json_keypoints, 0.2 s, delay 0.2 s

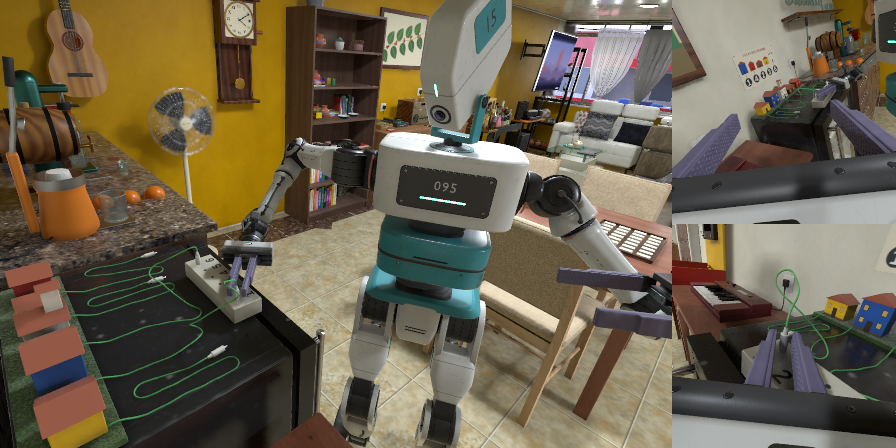R 321 -423 66, 94 31 -13, 31 -95 0, 21. L 422 213 290, 7 -100 -7, -99 -6 -15, 128. Base. Camera 962 -28 590, -88 -23 -42, -28 96 7
{"right": {"points": [208.0, -460.1, 81.6, 314.7, -403.7, 65.7, 327.4, -442.4, 65.9]}, "left": {"points": [413.7, 332.2, 298.8, 349.2, 208.4, 279.4, 495.2, 217.2, 301.5]}, "base": [0.0, 0.0, 0.000]}

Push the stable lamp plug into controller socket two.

{"right": {"points": [199.7, -471.8, 139.8, 300.1, -416.1, 99.5, 312.0, -455.0, 96.1]}, "left": {"points": [413.7, 332.3, 298.8, 349.1, 208.5, 279.4, 495.2, 217.3, 301.5]}}
